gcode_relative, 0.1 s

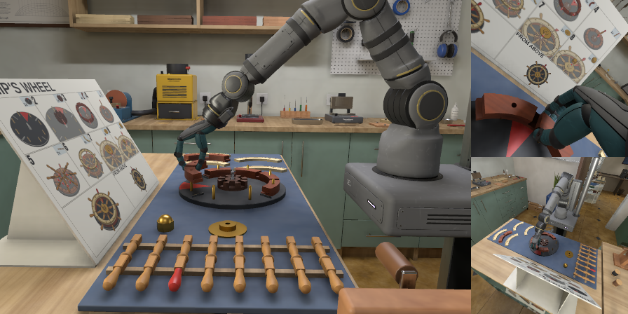R 566 -12 67, 2 5 -100, 99 -16 1, 19, tips 14 22 104, 18 53 106, 4 53 105. Base. Camera 450 808 268, 1 -98 -21, -100 -2 1

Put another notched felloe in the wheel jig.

G91 G1 X-0.2 Y-0.4 Z-2.1 A0.0 B0.0 C0.0 S4.4
